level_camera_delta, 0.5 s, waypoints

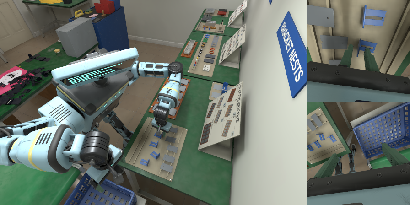R -173 613 212, 0 100 0, -54 0 -84, 110. L 24 885 553, 1 100 0, -88 0 48, 28. Base. Camera 923, -2 73 68, 100 3 0

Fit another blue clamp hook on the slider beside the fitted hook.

R500500500 L500507500500500500500 B500500500
